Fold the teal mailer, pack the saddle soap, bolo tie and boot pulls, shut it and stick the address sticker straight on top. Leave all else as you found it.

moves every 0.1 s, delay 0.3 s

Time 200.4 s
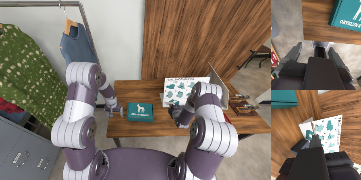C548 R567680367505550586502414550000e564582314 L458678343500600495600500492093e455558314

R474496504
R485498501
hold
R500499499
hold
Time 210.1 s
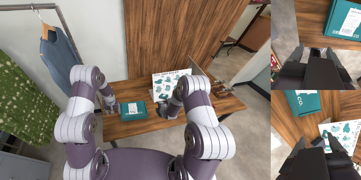C548 R541683361493577564492436576080e546570311 L454683351501600496599499510078e452565320

hold
hold
hold
hold
hold
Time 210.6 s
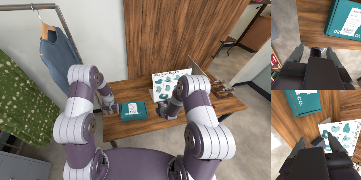C548 R541683361493577564492436576080e545570311 L453683351501600495599500511078e451564319

hold
hold
hold
hold
hold
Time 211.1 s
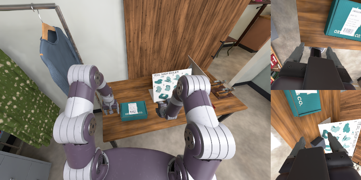C548 R541683361493577564492436576080e545570311 L453683351501600495599500511078e451564319

done
